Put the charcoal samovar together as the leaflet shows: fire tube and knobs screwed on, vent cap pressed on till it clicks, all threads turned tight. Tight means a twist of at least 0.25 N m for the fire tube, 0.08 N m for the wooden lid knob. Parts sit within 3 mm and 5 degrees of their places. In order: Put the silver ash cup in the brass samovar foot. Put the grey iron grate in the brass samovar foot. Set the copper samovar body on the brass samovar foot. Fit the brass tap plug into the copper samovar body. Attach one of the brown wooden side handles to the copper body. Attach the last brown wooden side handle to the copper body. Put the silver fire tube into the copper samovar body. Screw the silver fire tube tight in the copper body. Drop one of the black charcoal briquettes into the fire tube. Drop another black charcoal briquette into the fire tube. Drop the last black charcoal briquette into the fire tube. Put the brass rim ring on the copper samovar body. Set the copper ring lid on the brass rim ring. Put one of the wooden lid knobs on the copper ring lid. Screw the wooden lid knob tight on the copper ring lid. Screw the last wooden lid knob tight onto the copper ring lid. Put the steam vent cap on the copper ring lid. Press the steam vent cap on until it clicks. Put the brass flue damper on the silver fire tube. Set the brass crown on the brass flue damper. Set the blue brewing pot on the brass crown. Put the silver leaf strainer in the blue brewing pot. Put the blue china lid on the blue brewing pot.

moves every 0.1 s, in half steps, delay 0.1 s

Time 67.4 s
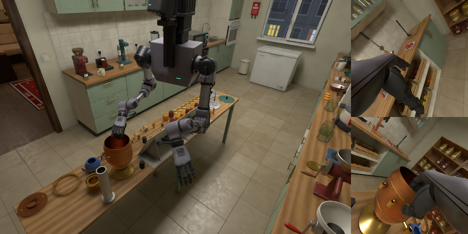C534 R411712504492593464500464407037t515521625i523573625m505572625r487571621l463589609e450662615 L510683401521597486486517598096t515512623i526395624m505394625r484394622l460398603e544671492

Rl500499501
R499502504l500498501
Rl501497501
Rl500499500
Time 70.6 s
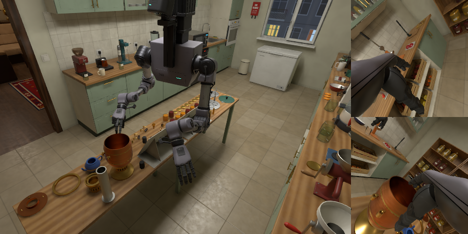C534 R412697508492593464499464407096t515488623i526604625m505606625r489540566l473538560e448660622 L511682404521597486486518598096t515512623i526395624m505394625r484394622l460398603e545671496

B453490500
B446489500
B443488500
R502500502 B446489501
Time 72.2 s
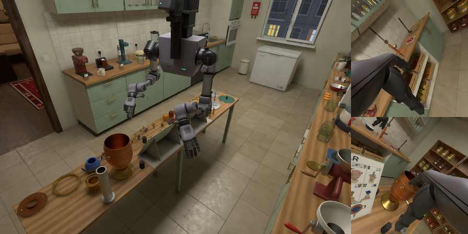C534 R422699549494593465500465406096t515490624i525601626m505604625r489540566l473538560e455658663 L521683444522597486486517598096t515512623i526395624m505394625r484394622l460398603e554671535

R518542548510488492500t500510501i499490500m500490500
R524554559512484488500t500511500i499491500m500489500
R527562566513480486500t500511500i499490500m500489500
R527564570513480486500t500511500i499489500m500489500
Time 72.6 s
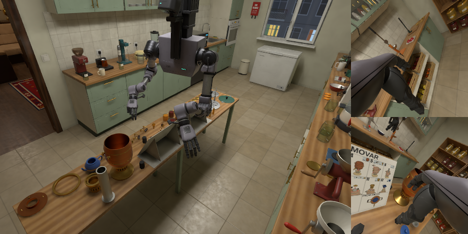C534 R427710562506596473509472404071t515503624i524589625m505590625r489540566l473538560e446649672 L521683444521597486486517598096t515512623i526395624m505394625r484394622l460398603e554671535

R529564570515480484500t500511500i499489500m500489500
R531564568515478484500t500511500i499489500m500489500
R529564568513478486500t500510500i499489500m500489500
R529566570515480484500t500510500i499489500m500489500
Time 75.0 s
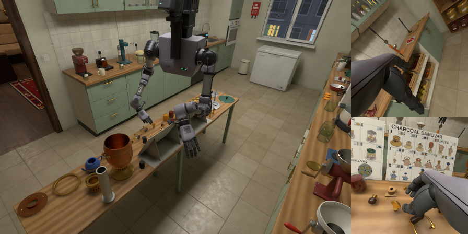C534 R448754610541590515548493413026t515526624i522567625m505567625r489540566l473537559e442653668 L520683444521597486486517598096t515512623i526395624m505394625r484394622l460398603e554671535

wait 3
R504502503
R509506508
R516508511502498500500
R524512514
R526520515
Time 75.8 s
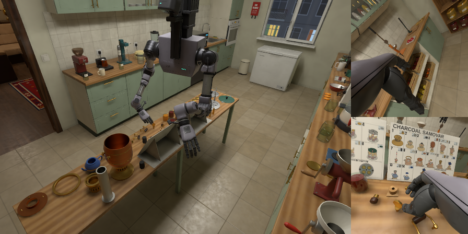C534 R451755612541590516549493413026t515526624i522567625m505567625r489540566l473537559e445653668 L520683444521597486486517598096t515512623i526395624m505394625r484394622l460398603e554671535

R522528516
R513530508
R506530503
R504526501500498500500
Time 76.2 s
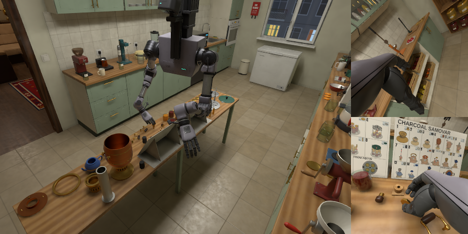C534 R455761614541590516549493413026t515526624i522567625m505567625r489540566l473537559e448657665 L520683444521597486486517598096t515512623i526395624m505394625r484394622l460398603e554671535

R500518500t500503500i500499500m500498500
Rt500506500i500495500m500495500
Rm500495500
R500500500t500505500i500495500m500494500
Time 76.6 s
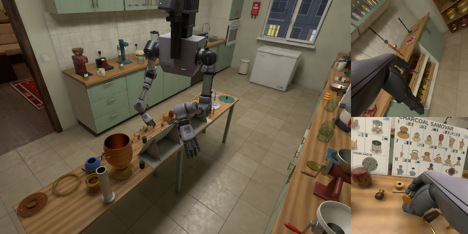C534 R455765614541590516550493413020t515530624i522565625m505564626r489540566l473537559e449658663 L520683444521597486486517598096t515512623i526395624m505394625r484394622l460398603e554671535

Rt500505500i500495500m500494500
Ri500495500m500494500
Rt500505500i500495500m500494500
Rt500505500i500495500m500494500
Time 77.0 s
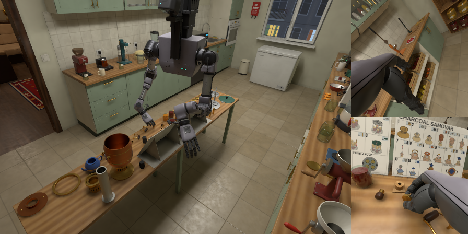C534 R455765615541590517550493413008t515535625i521559625m505557626r489540566l473537559e449658663 L520683444521597486486517598096t515512623i526395624m505394625r484394622l460398603e554671535

Rt500505500i500495500m500494500
Rt500502499i500499499m500499499
Rt501506498i500498499m500498498r500500499l500500499
Rt501510496i500496498m500496497r500500497l500500497
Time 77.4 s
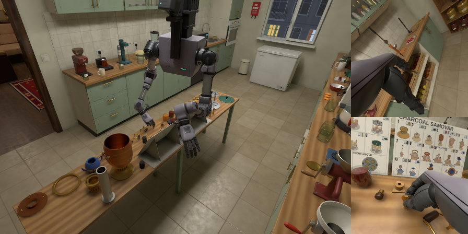C534 R455765614541590516550493413004t515537625i521556625m505554626r489540566l473537559e449658663 L520683444521597486486517598096t515512623i526395624m505394625r484394622l460398603e554671535

hold
Rr500500497
R500492500m500495498r500500497l500500498
R500484498l500500498
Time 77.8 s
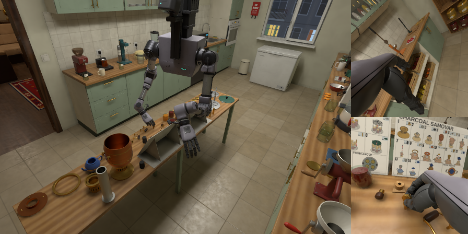C534 R455764614541590516550493413002t515538624i521556625m505554625r489540563l473537557e449658663 L520683444521597486486517598096t515512623i526395624m505394625r484394622l460398603e554671535

R497472495r500500497l500500498
R494460489500502500500r500501497l500500498
R484452475500506500500
R477450457500508500500r500501497l500501498
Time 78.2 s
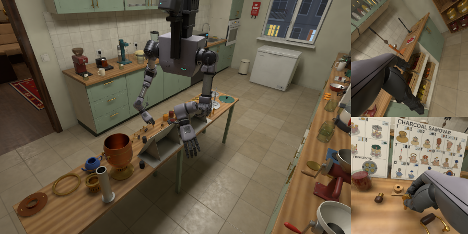C534 R454759613541590516549493413002t515538624i521556625m505554626r489540559l473537554e448655667 L521683444521597486486517598096t515512623i526395624m505394625r484394622l460398603e554671535

R468450440500510500500
R462450428500512500500
R456452423500514500500r500501499l500501499
R457452421498514500500
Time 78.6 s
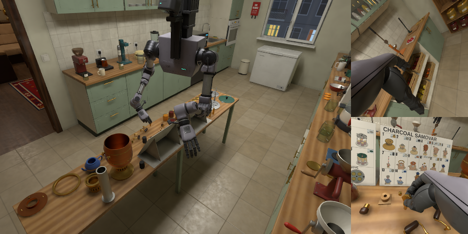C534 R448748601541590514543494410002t515538624i521556625m505554626r488541557l473538552e442652668 L520683444521597486486517598096t515512623i526395624m505394625r484394622l460398603e554671535

R457452420498514500500
R457452420500514500500r500501500l500501499
R457454421500514500500
R457452421500514500500
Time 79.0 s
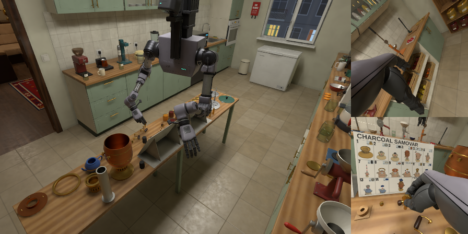C534 R437736581543590508532494405002t515538624i521556625m505554626r488543556l472540551e433654663 L520683444522597486486517598096t515512623i526395624m505394625r484394622l460398603e554671535

R457452421500514500500
R458452424500514500500
R463458431498512500500
R468464440498512500500
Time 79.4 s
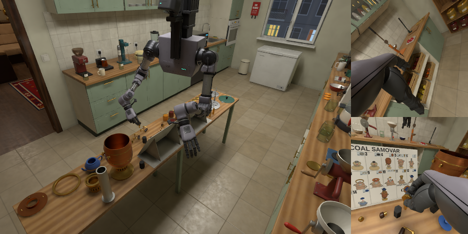C534 R428725564544590504522494403002t515538624i521556625m505554626r488543556l472540551e426657655 L520683444522597486486517598096t515512623i526395624m505394625r484394622l460398603e554671535

R477476459500508500500
R486484473500504502500
R494492489
R498498498500502500500
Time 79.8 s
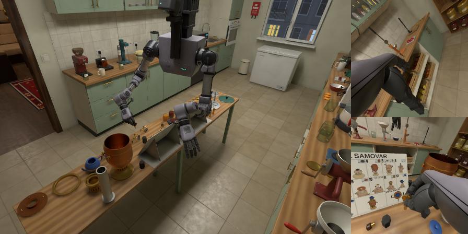C534 R423720556543590502517494402002t515538624i521556625m505554626r488543556l472540551e425659651 L520683444521597486486517598096t515512623i526395624m505394625r484394622l460398603e554671535

R500500500
hold
B502500500
B509498500
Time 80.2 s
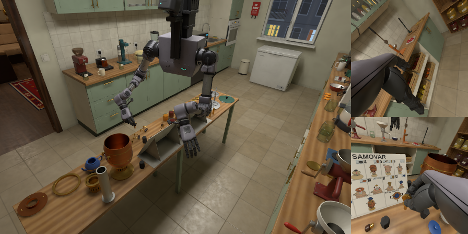C534 R423720555544590501516494402002t515538624i521556625m505554626r488543556l472540551e425659651 L521683444521597486486517598096t515512623i526395624m505394625r484394622l460398603e554671535

B521494500
B536490501
B547487501
B554486501
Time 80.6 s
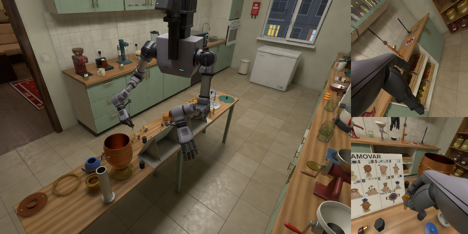C534 R416721547544590502516494402002t515538624i521556625m505554626r488543556l472540551e416659640 L514683435522597486486517598096t515512623i526395624m505394625r484394622l460398603e545671524

B553486501
B549487501
B539489500
B526493500
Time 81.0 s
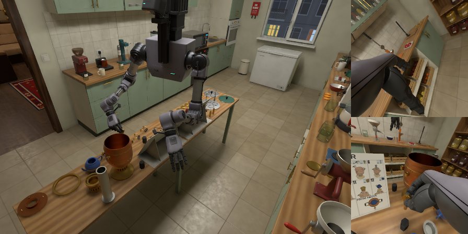C534 R403720530543590501517494402002t515538624i521556625m505554626r488543556l472540551e404659626 L500683418521597486486517597096t515512623i526395624m505394625r484394622l460398603e533671511

hold
hold
hold
hold
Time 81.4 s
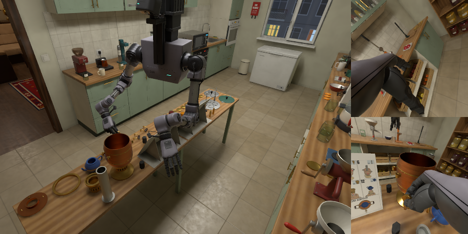C534 R399721525544590502517494402002t515538624i521556625m505554626r488543556l472540551e400659621 L496683414522597486486517598096t515512623i526395624m505394625r484394622l460398603e529671505

hold
hold
hold
R500508500e500508500 L500508500e500508500
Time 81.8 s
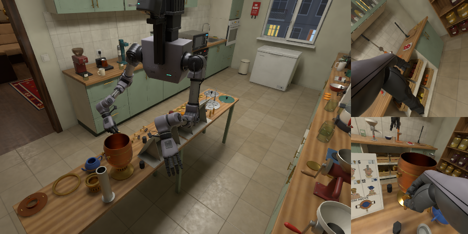C534 R399720525544590502517494402002t515538624i521556625m505554626r488543556l472540551e400659621 L496683414522597486486517597096t515512623i526395624m505394625r484394622l460398603e529671505

R500524500e500524500 L500524500e500524500
R500540500e500538498 L500540500e500538502
R500548500e505544497 L500548500e500542502
R500548500e505544497 L500550500e501542504
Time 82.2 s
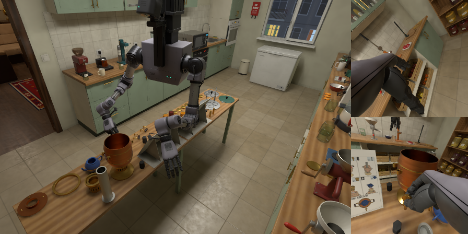C534 R399727525544590502517494402002t515538624i521556625m505554626r488543556l472540551e400666620 L496689413522597486486517597096t515512623i526395624m505394625r484394622l460398603e529678506

R500544500e502542498 L500544500e502540502
R500532500e495536503 L500534500e500538498
R500516500e491524507 L500518500e499530496
Rt501507498i500495498m500495497
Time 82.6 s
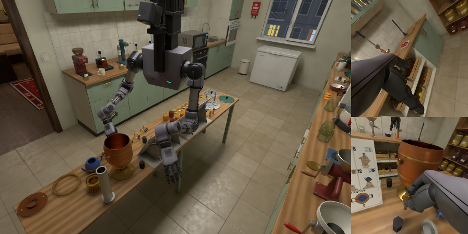C534 R399735525544590502517494402002t515538624i521556625m505554626r488543556l472540551e400674621 L496698413522597486486517597096t515512623i526395624m505394625r484394622l460398603e529686506

hold
hold
hold
R493494495500502500500
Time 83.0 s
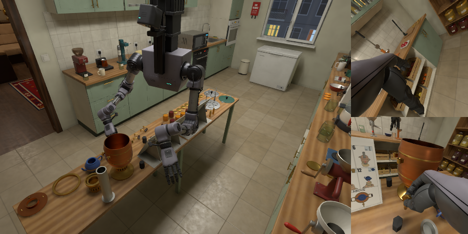C534 R399736525544590502517494402002t515538624i521556625m505553625r488543556l472540551e400674621 L496698413522597486486517597096t515512623i526395624m505394625r484394622l460398603e529687505

R484484489500506500500
R473470481500510500500
R462460471500514500500
R457456456500518500500
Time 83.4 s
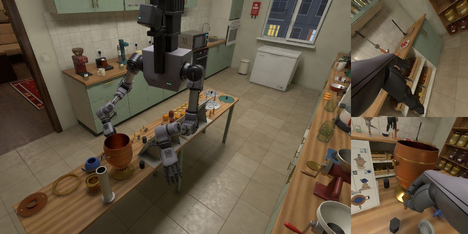C534 R394731522544590499511494401002t515538624i521556625m505553625r488543556l472540551e394672620 L496698414522597486486517597096t515512623i526395624m505394625r484394622l460398603e529687505

R457456444500518500500
R468466440500514500500
R478478441498512500500
R488488453498508500500
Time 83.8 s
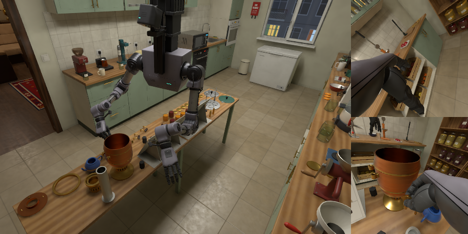C534 R386723510544590494499494400002t515538624i521556625m505553625r488543556l472540551e392675611 L496698414522597486486517597096t515512623i526395624m505394625r484394622l460398603e529687505

R495494471500504500500
R496498485
R499500496
hold
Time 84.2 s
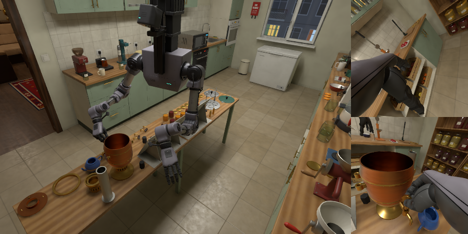C534 R385722504544590493496494400002t515538624i521556625m505553625r488543556l472540551e394678607 L496698413522597486486517597096t515512623i526395624m505394625r484394622l460398603e529687505

hold
hold
Rt500509497i500496499m500496498
R502500502
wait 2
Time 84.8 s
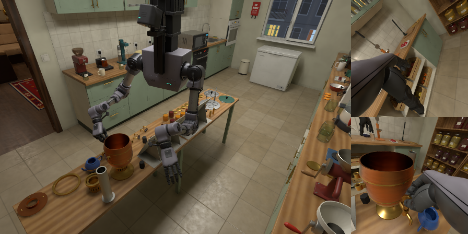C534 R385722504544590493496493400002t514538624i521556625m505554625r488543556l472540551e394678607 L496698413522597486486517597096t515512623i526395624m505394625r484394622l460398603e529687505

hold
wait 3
R500502500
R498508498498502500500
R497510495496502497500
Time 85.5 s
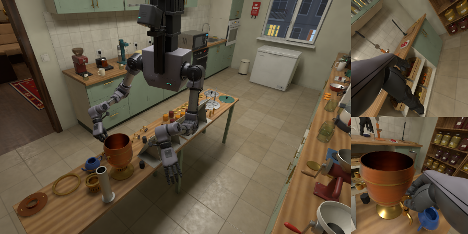C534 R385722504544590492496493400002t514538624i521556625m505554625r488543556l472540551e394678607 L496698413522597486486517597096t515512623i526395624m505394625r484394622l460398603e529687505

R498510498496500497500
R496510497
R496510497498500498500
R498510498
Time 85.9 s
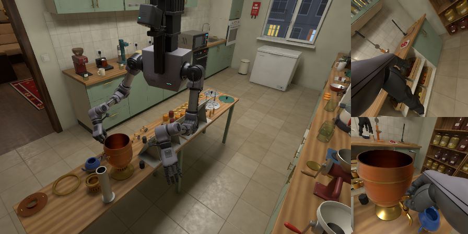C534 R385724503545589490496491400002t514538624i521556625m505554625r488543556l472540551e395678607 L496698414522597486486517597096t515512623i526395624m505394625r484394622l460398603e529687505

R500510500498500500500
R500510500
R500510500
R500508500
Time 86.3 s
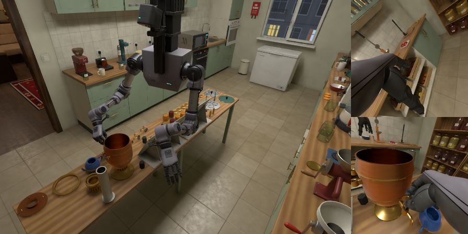C534 R384727503545588489496490401002t514538624i521556625m505554625r488543556l472540551e395679606 L496698414522597486486517597096t515512623i526395624m505394625r484394622l460398603e529687505

R500508500
R500510500t502508497i500495498
R500510500
R500508500
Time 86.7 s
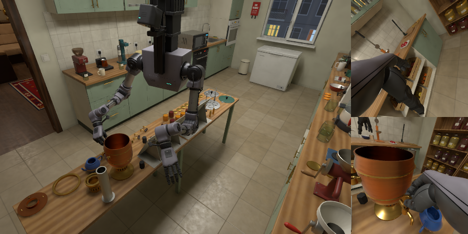C534 R385729503545588489496490401002t515538624i521556625m505554625r488543556l472540551e397680605 L496698413522597486486517597096t515512623i526395624m505394625r484394622l460398603e529687505

R500508500
R500508500
R500508500
R500510500
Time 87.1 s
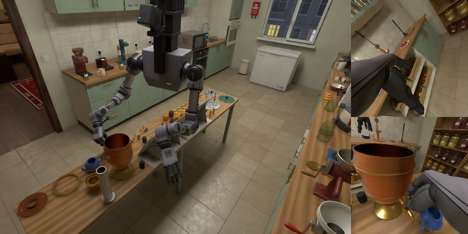C534 R385731503545588489496490401002t515538624i521556625m505553625r488543556l472540551e397680605 L496698413522597486486517597096t515512623i526395624m505394625r484394622l460398603e529687505

R500510500
R500508500
R500508500
hold
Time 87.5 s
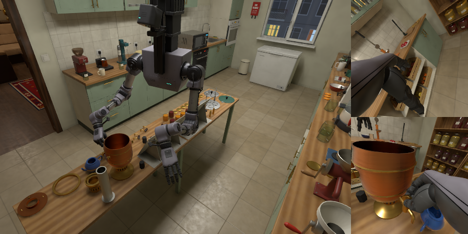C534 R385733503545588489496490401002t515538624i521556625m505553625r488543556l472540551e398681604 L496698413522597486486517597096t515512623i526395624m505394625r484394622l460398603e529687505

R500500500
hold
Rt500508498m500496499
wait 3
R500500502496496501500
R500500502492490501500
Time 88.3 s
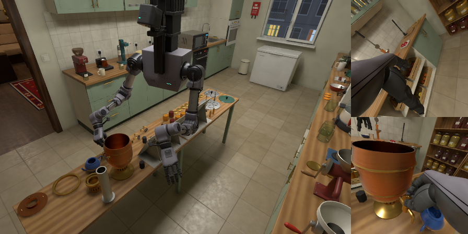C534 R384732503545589489497489401002t515538624i521556625m505553625r488543556l472540551e398681604 L496698413522597486486517597096t515512623i526395624m505394625r484394622l460398603e529687505

R500500502486484502500t500507498i500496499m500497498
R500500502481478503500r500499501l500500501
R500500502479474503500t500506499i500496499
R500500502480472501500m500497499
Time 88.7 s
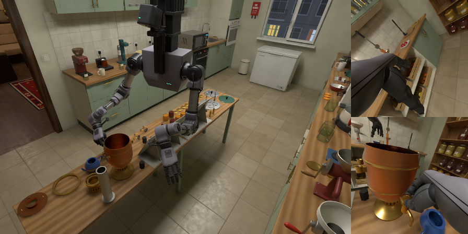C534 R385732503545588485510478403002t515538624i521556625m505554625r488543556l472540551e395679604 L496698414522597486486517597096t515512623i526395624m505394625r484394622l460398603e529687505

R500500502480470501500r500500501
R498500500480468501500l500499501
R498502500482468499500r500500501
R498500500484468497500t500505498
